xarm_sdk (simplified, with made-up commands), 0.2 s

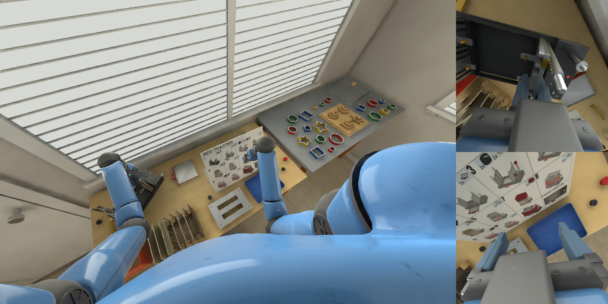R 480 -275 246, 29 -4 -96, -13 -99 1, 94. L 546 367 192, -1 0 -100, 80 -59 -1, 16. Base. Camera 102 -17 959, 54 -16 -83, -27 -96 0
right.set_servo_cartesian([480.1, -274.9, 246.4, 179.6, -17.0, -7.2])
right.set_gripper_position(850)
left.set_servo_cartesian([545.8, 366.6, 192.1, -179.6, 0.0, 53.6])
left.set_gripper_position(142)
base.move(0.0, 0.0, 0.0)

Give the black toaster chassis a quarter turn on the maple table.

right.set_servo_cartesian([478.4, -276.2, 246.8, 179.7, -17.1, -7.3])
left.set_servo_cartesian([548.5, 375.1, 198.7, -178.6, -0.2, 62.6])
left.set_gripper_position(1)
